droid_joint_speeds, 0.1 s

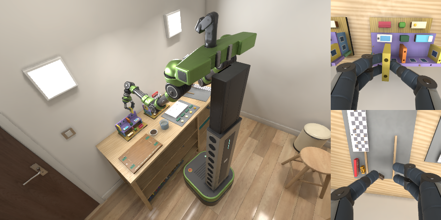R joints 16 34 80 -29 -87 -136, 664 -442 1092, 0 1 -100, -41 91 1, 24, tips 0 -21 146, 12 20 147, -12 20 147. L joints 9 39 72 -41 -103 -107, 670 378 1095, 0 1 -100, -8 100 1, 6, tips 0 12 144, 12 -11 146, -12 -10 146. Torso joints 759. Base. Camera -524 693 2005, 65 -38 -65, -61 -78 -16

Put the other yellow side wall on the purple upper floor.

[0.00, 0.00, -0.01, 0.00, 0.00, 0.00, 0.81, 0.000, 0.000, 0.000, 0.000, 0.000, 0.000, 0.000, 0.000, 0.000, 0.00, 0.00, -0.01, 0.00, 0.00, 0.00, 1.00, 0.000, 0.000, 0.000, 0.000, 0.000, 0.000, 0.000, 0.000, 0.000, 0.000, -0.016, -0.129, -0.27]
